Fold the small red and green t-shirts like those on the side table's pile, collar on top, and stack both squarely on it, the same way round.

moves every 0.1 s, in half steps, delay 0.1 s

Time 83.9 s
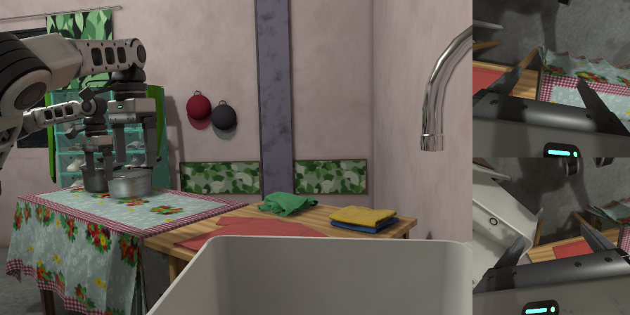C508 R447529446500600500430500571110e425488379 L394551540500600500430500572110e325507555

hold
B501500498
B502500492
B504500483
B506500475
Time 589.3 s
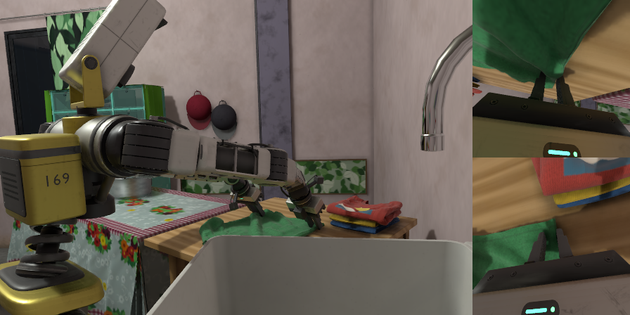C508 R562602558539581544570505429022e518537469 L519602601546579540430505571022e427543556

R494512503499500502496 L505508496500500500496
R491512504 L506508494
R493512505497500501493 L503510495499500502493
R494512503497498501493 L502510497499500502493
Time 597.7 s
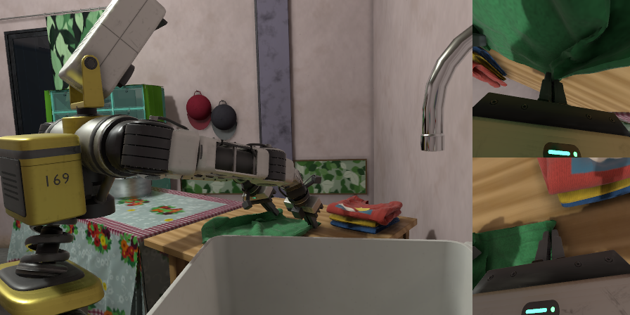C508 R561602559539581544571505429005e517537470 L533598587557576530432524569002e433543550

L505486496
L505484496
L504488498
L506492497
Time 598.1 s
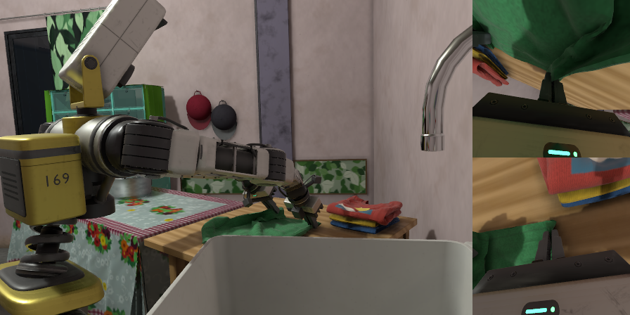C508 R561602559539581544571505429005e517537470 L533596586557576530432524569002e433543550

L506496497498500499510
L505500496498500499507
L504504498498500499514
L504508498498500499500
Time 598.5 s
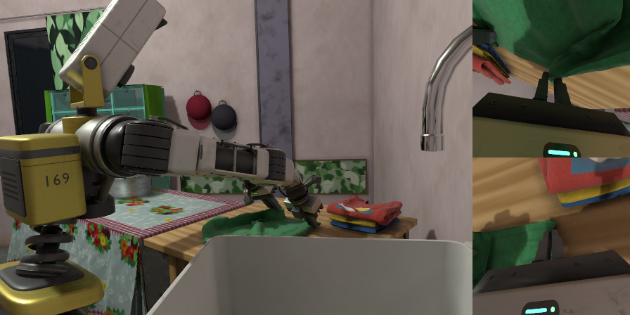C508 R561602559539581544571505429005e517537470 L534594585557576529432525569009e434542550

L506508497497500498500
L508510493496500495500
L509512492496498495500
L513512489496498495500
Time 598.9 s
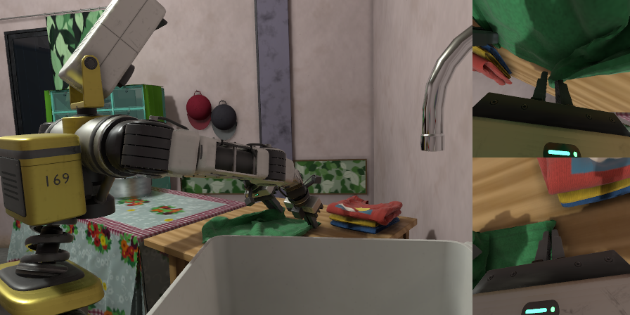C508 R561602559539581544571505429005e517537470 L535595584559576528432528568016e435543549

L515510486494500494500
L512510486495500493500
L509506492497500494503
L502490497500500500500
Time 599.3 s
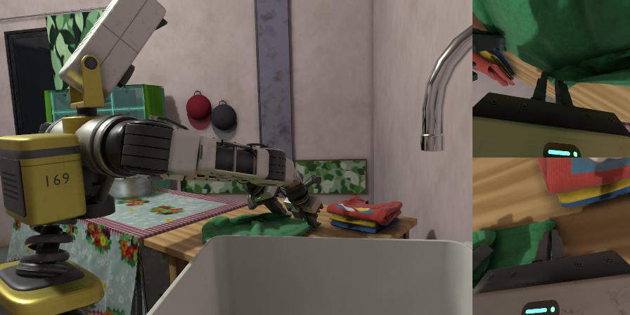C508 R561602559539581544571505429005e517537470 L538597581562574526433533567016e436544547

L496470500501502505503
L489458503502502508500e484476528
L485454503502500508500
L476462505503500511500
